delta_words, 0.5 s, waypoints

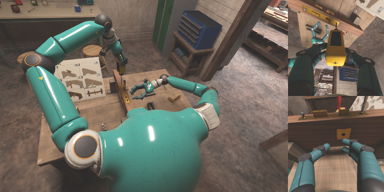R 9 713 629, -85 43 -30, -33 1 94, 30, tips 0 -24 145, 12 23 147, -12 23 146. L -81 474 669, 27 94 23, -65 0 76, 36, tips 0 26 145, 12 -27 146, -12 -27 146. Base. Camera 856, 8 75 66, 99 -11 0

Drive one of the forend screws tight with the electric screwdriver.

R right 0 tipaway 0t500500500i500500500m500500500 L down 6 tipnear 1 cw 1 tipleft 1 close 14t500477491i500519494m500519494 B499500500
